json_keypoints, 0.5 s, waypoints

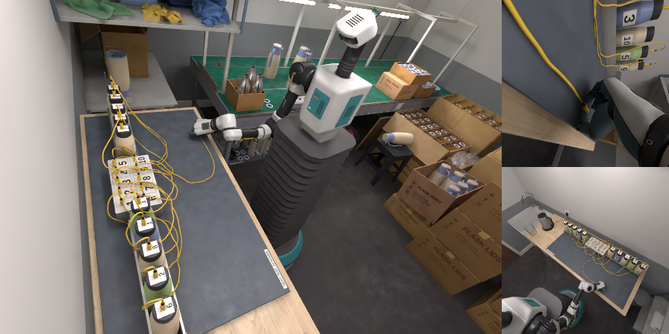R 409 -390 15, -17 -63 -76, 96 -26 1, 9, tips 17 30 106, 18 64 108, 7 44 74, -10 40 66, -21 39 59. Base. Camera 962 549 870, -54 -49 -68, -79 57 21
{"arm": {"points": [428.9, -314.6, 106.3, 394.7, -385.8, 14.8, 423.1, -393.6, 15.0], "thumb": [17.2, 29.6, 106.2], "index": [17.5, 64.4, 107.7], "middle": [6.6, 43.6, 73.8], "ring": [-9.6, 40.0, 65.7], "little": [-21.0, 39.1, 59.3]}, "base": [0.0, 0.0, 0.000]}

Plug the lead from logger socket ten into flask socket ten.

{"arm": {"points": [425.6, -313.4, 94.5, 390.7, -384.2, 2.9, 420.1, -392.1, 2.9], "thumb": [17.6, 30.9, 105.9], "index": [17.3, 63.9, 107.9], "middle": [6.6, 43.7, 74.0], "ring": [-9.7, 40.2, 65.7], "little": [-21.6, 38.8, 59.5]}}
